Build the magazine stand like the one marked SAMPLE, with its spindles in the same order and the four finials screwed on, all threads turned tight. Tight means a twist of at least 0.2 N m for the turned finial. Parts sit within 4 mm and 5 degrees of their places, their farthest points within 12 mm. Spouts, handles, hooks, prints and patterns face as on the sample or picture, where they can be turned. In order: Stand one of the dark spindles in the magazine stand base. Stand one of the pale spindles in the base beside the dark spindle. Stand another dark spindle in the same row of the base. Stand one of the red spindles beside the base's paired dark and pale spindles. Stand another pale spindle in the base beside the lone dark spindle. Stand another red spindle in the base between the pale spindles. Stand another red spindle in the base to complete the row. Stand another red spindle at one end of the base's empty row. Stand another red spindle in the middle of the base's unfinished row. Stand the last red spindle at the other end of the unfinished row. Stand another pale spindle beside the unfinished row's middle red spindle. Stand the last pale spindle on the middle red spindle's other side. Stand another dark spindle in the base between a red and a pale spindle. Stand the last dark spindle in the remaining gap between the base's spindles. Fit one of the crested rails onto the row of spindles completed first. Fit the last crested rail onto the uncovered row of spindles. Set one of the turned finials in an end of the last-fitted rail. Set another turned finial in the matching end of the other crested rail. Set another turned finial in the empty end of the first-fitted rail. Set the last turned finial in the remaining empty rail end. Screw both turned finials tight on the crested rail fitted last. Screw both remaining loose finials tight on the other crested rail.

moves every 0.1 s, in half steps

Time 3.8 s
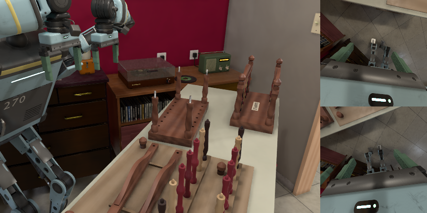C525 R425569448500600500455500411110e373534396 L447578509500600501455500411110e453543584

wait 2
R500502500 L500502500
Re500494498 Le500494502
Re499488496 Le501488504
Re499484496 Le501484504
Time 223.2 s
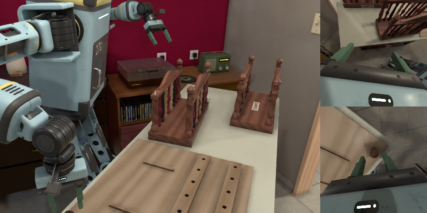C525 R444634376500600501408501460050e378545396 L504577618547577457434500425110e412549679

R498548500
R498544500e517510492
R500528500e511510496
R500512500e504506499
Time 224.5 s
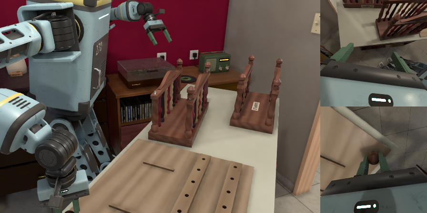C525 R443642376500600501408501460028e382546395 L504577618547577457434500425110e412549679

R502476502
R506456509500498500500
R513440522500494500500e481492508
R525432542500486500500e485494507
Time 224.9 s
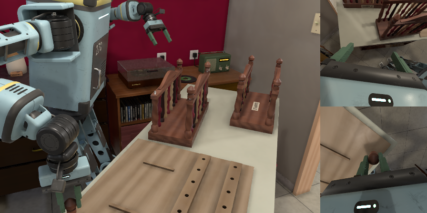C525 R445632379501600500410501457028e378545396 L504577618548577457434500425110e412549679

R539430559500476500500e500492500
R548434572502468502500e515490493
R555438576502464500500e526492486
R555444578500462500500e539498484
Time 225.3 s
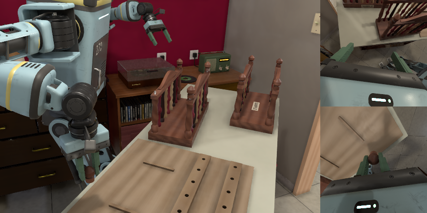C525 R456618394501600500423501437028e381543395 L504577618548577457434500425110e412549679

R558446580500462500500e547500480
R558450580500462502500e561502477
R558448582502462500500
R557450584502462500500
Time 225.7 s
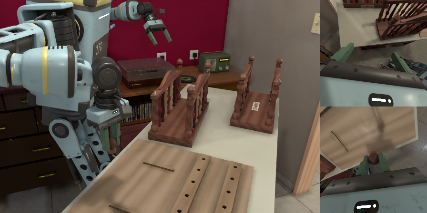C525 R467607412500600500444500417028e392543391 L504577618547577458434500425110e412549679

R555450585500460500500
R553450585500460500500
R551450585502462500500
R547448586502462500500
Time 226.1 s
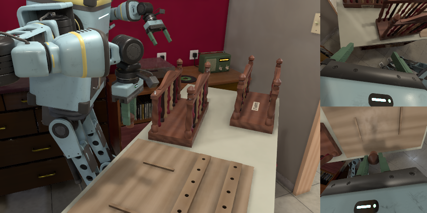C525 R478596430500600500470500405028e412541387 L504577618547577458434500425110e412549679

R543446587500462500500
R537446590500462500500
R534446593500462500500
R530448594500462500500e606468527
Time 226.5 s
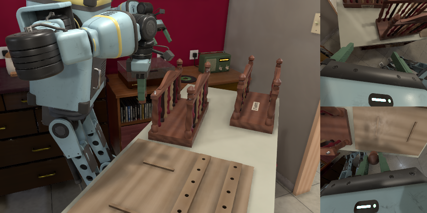C525 R486585449500600500498500400028e435538389 L504577618547577458434500425110e412549679

R528452596502462500500e604462535
R525456599502462500500e601460544
R523464601500462502500
R524476603500464500500
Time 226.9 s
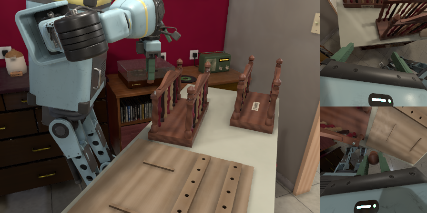C525 R491576470500600500526500404028e457529399 L504577618547577458434500425110e412549679

R522496604502468500500
R518516586502478500500
R513532563500488500500
R507536533500494500500
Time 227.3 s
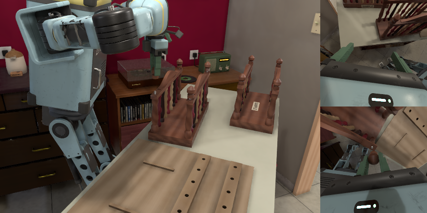C525 R495579485500600500539500408028e474528412 L504577619547577458434500425110e412549679

R505528513
R502516502
R500508498
hold
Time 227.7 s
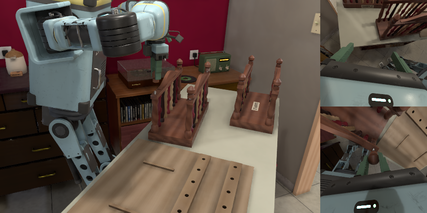C525 R495583487500600500540500409028e476530413 L504577618547577457434500425110e412549679

hold
R500500500
hold
R500502500
R498512500e500498500
R496524501498500498500
R498530500
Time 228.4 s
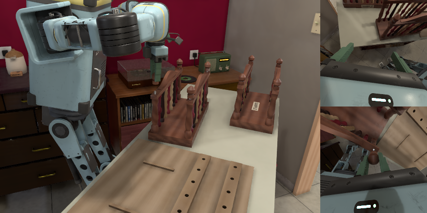C525 R495586487500600499540499409028e476531413 L504577618547577458434500425110e412549679

R500532498500500500500
R500528498
R500522500500492500500
R500516500500458500500
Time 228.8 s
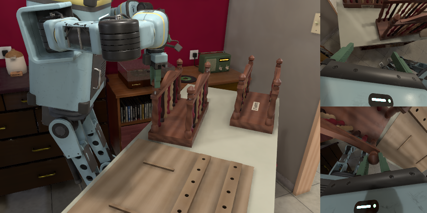C525 R495592487500600499542499409028e476534413 L504577618547577458434500425110e412549679

R500510500500420500500
R500508500500400500500e500502500
R500508500500402500500e500500502
R500506500500438500500
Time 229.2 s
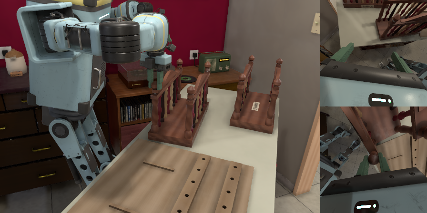C525 R495594487500600500588500453028e476535413 L504577618547577457434500425110e412549679

R500506500
hold
R500504500500500500500
hold
hold
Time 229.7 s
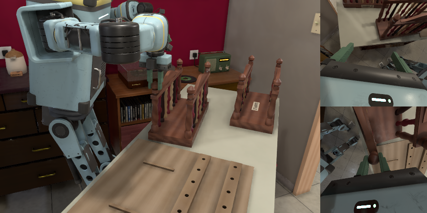C525 R495594487500600500593500463028e476535413 L504577618547577457434500425110e412549679

L507498492498498502460
L512496481497492507460
L522494469492476520460
L528492457486458532460
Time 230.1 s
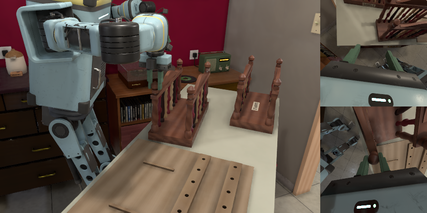C525 R495594487500600500593500463028e476535413 L507576614545580460444490418067e418545680

L529492453484442540472
L527494451483434544500
L524494450483430546500
L522494448485426544500e598438469
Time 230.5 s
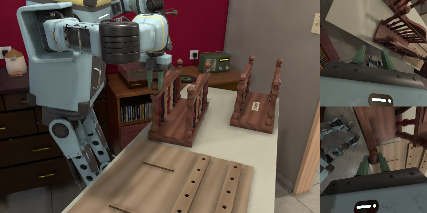C525 R495594487500600500593500463028e476535413 L513575603535589470495469405046e439534678

L521494446487422544500
L521492446490418541500
L523494444492414540500
L525496442496408538500e590444432
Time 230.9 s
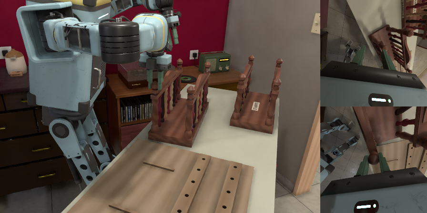C525 R495594487500600500593500463028e476535413 L517573593524595480552470420046e460521667

L524500440498404537500e587446420
L524506438503400534500e583452411
L524516438507396531500e580464404
L521530444509406525500e567476410
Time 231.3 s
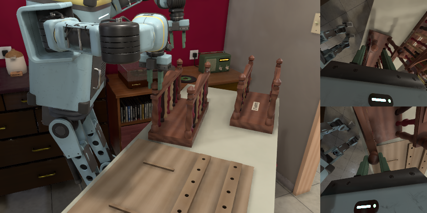C525 R495594487500600500593500463028e476535413 L522574579508600494597491477046e478511648

L517544456508426519500e554494425
L510542471506452511500
L505534487503478504500
L502524498
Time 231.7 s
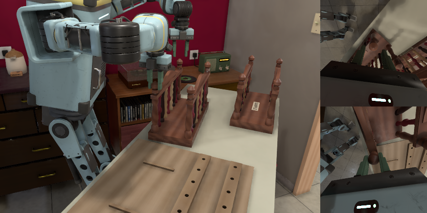C525 R495594487500600500593500463028e476535413 L525584572500600501599500515046e486511637

hold
L500500500500500500500
hold
L500500500
L500504500
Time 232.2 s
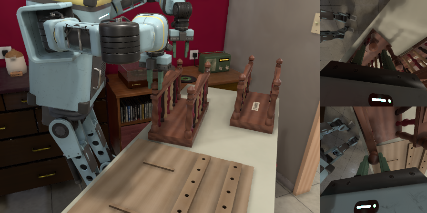C525 R495594487500600500593500463028e476535413 L525584572500600501599500515046e487511637

L500512500500496500500
L500526500500494500500
L500542500500494500500
L500544500
